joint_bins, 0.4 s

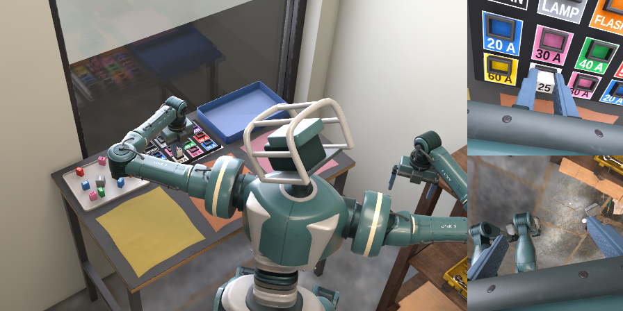R joints 94 79 -74 127 -77 105 -129, 327 -321 153, 0 0 -100, -1 -100 0, 110. L joints 86 93 -88 107 90 -88 68, 350 486 48, 1 0 -100, 81 -59 1, 22. Torso joints 249. Base. Camera -1021 -112 1493, 69 19 -70, 30 -95 3

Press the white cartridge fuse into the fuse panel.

128 127 128 128 128 128 128 255 126 128 126 127 127 132 128 1 128 128 128 128
